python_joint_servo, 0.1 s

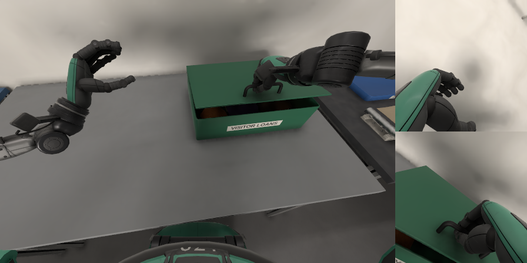R joints 131 67 -125 131 48 -54 73, 507 -180 186, 23 4 -97, 96 13 24, 0, tips 14 47 122, 20 53 125, 4 47 123, -13 50 121, -28 61 109. L joints 101 87 -122 130 91 47 36, 475 176 285, 49 -87 0, -67 -38 -64, 62, tips 15 -8 124, 21 -85 125, 4 -85 125, -12 -86 121, -28 -88 109. Torso joints 232. Base. Head 0 46. Camera 140 -1 473, 59 0 -81, 0 -100 0
right.servo_j([2.284, 1.167, -2.174, 2.291, 0.836, -0.939, 1.276])
right.gripper.move(0.000)
right.move_thumb(0.014, 0.047, 0.122)
right.move_index(0.020, 0.053, 0.125)
right.move_middle(0.004, 0.047, 0.123)
right.move_ring(-0.013, 0.050, 0.121)
right.move_little(-0.028, 0.061, 0.109)
left.servo_j([1.768, 1.525, -2.125, 2.274, 1.591, 0.818, 0.630])
left.gripper.move(0.062)
left.move_thumb(0.015, -0.008, 0.124)
left.move_index(0.021, -0.085, 0.125)
left.move_middle(0.004, -0.085, 0.125)
left.move_ring(-0.012, -0.086, 0.121)
left.move_little(-0.028, -0.088, 0.109)
torso.move(0.232)
base.move(0.000, 0.000, 0.000)
head.move(0.001, 0.798)

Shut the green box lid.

right.servo_j([2.204, 1.191, -2.146, 2.323, 0.725, -0.952, 1.329])
right.move_thumb(0.020, 0.076, 0.105)
right.move_index(0.020, 0.035, 0.116)
right.move_middle(0.005, 0.041, 0.120)
right.move_ring(-0.011, 0.047, 0.120)
right.move_little(-0.026, 0.058, 0.108)
left.servo_j([1.770, 1.532, -2.124, 2.279, 1.589, 0.815, 0.632])
left.move_ring(-0.012, -0.087, 0.121)
left.move_little(-0.028, -0.087, 0.109)
torso.move(0.231)
head.move(0.001, 0.796)
